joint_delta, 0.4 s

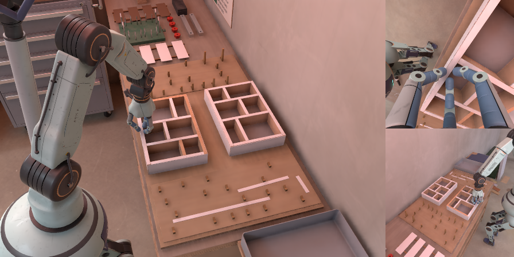R joints -46 20 120 -4 37 50, 254 302 83, -7 1 -100, 100 -2 -8, 15, tips 0 -15 146, 13 8 146, -14 8 146. Torso joints 274. Base. Camera 197 -683 1079, 17 67 -72, 97 -25 0

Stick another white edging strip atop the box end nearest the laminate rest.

R532480494505521505501t500500500i500500500m500500500 B500500500
